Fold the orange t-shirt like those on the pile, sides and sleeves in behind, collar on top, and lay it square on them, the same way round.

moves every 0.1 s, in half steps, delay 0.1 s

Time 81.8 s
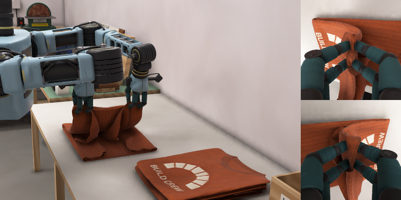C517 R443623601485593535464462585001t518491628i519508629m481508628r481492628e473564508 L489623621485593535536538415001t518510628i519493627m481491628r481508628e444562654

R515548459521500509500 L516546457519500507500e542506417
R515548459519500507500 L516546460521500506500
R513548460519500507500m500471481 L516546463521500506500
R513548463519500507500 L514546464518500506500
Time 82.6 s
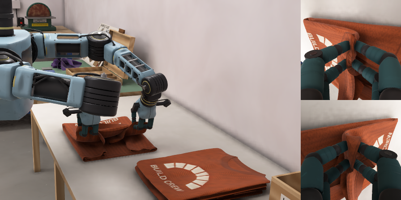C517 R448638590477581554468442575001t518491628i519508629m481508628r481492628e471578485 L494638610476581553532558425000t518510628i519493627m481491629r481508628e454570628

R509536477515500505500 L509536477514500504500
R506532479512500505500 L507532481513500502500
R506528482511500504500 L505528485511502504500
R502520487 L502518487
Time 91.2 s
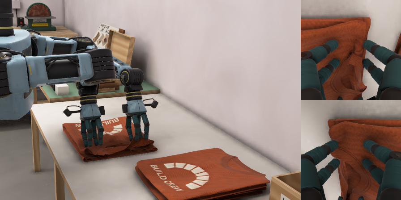C517 R455645585515593466463537585040t518472631i519528631m481528631r481472631e465567534 L494645601515593466537463415039t518528632i519472631m481472631r481528631e431578670

R514500461 L514500461
R514500461 L514500461
R514500461e512488471 L514500461
R514500461 L514500461
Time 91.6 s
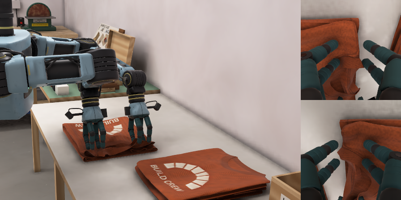C517 R457646579515593466463537585040t518472631i519528631m481528631r481472631e467566530 L496646596515593466537463415039t518528632i519472631m481472631r481528631e434578667

R513500460 L514500461
R514502461 L514500461
R514502461 L513500460
R514500461 L514500461
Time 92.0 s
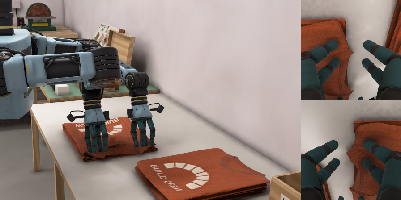C517 R460646573515593466463537585040t518472631i519528631m481528631r481472631e470564523 L499646589515593466537463415039t518528632i519472631m481472631r481528631e439579661

R514500461 L514500461
R513500460 L514500461
R514502461 L513500460
R514500461 L513500463e521496469
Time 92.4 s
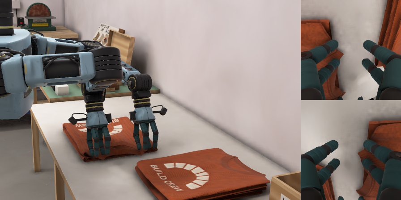C517 R462646567515593466463537585040t518472631i519528631m481528631r481472631e471563518 L502646583515593466537463415039t518528632i519472631m481472631r481528631e443579656

R513500463 L513498463
R512494468505500503500 L511492470504500502500
R508486475510500505500 L508484475511500504500
R506476482516500507500e504480444 L504476483516500507500
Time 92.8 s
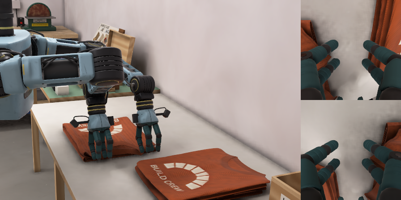C517 R465646561515593466463537585040t518472631i519528631m481528631r481472631e472562513 L504646578514593466537463415039t518528632i519472631m481472631r481528631e445579652

R502466487521500509500 L502466487521500509500
R499456496523500509500 L499456496523500509500
R495452504522500510500 L495452504523500509500
R494450511521500509500 L494450511521500509500
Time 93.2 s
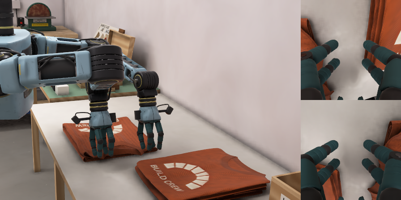C517 R465641560510597478461524589040t518472631i519528631m481528631r481472631e473558501 L505641576510597478538476411039t518528632i519472631m481472631r481528631e449573645

R492454515518500508500 L492454515518498508500
R492468512 L492466512512500505500
hold
R497494503
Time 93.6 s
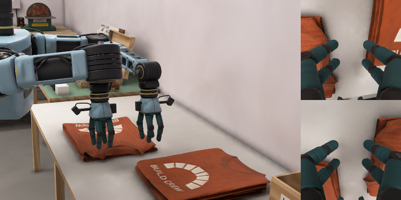C517 R464634562506599487461514591040t518472631i519528631m481528631r481472631e472557497 L504634579506599487539485409039t518528632i519472631m481472631r481528631e450569643

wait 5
L498500501
hold
hold
R490500513503500500500t500498500i500501500m500501500r500499500 L493500516t500502500i500499500m500499500r500501500
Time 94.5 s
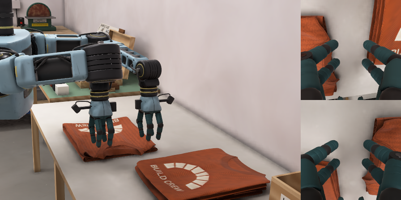C517 R464634562505599487461514591040t518472631i519528631m481528631r481472631e472557497 L504634579505599487539486409039t518528632i519472631m481472631r481528631e450569643

R479500528t500497500i500503500m500503500r500498500 L489500533503500500500t500503500i500497500m500497500r500502500
R470500544504500502500 L486500551504500502500
R463502553505500503500t500497500i500503500m500503500r500497500 L484502561507498502500t500503500i500497500m500497500r500503500
R463508555507500502500e501508547 L484506564508500503500
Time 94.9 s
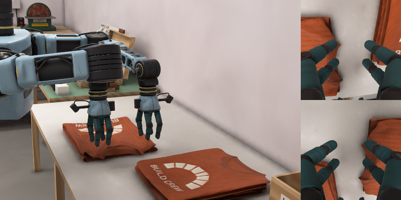C517 R461634567505599489461512591044t518470631i519530631m481530631r481470631e473558502 L502634584505599489539487409044t518530632i519470631m481470631r481530631e448569648

R463512555508500503500t500497500i500503500m500503500r500497500e499510548 L481512564508500503500t500503500i500497500m500497500r500503500
R465516554508500503500t500498500 L482516562508500503500
R466520550508500503500t500498500i500503500m500503500r500497500 L483520557508500503500t500503500i500497500m500497500r500503500
R470526544510500502500 L486526551508500503500
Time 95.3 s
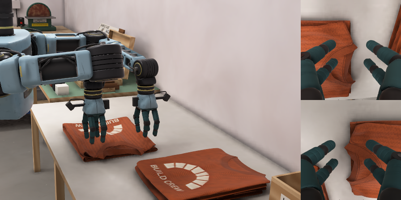C517 R456636576503600492460508591050t518467631i519533631m481533631r481468631e472560510 L500636595504600493540492408050t518533631i519467631m481467631r481532631e445569654

R474530538510500502500t500497500i500503500m500503500r500497500 L487530543508500503500t500502500i500497500m500497500r500503500
R479534531508500503500t500498500 L487532535508500503500
R484534524508500503500t500497500i500503500m500503500r500497500 L489534528508500503500t500502500i500497500m500497500r500503500
R489532518508500503500 L491532521
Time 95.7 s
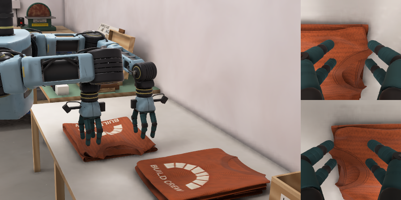C517 R452640582502600496460504592054t518465631i519535631m481535631r481465631e472563514 L498640602502600497540496408054t518535631i519465631m481465631r481535631e443570656

R492530512 L493530514505500503500
R495528507 L495528507
R494528502 L496528501
R497528500 L497528500
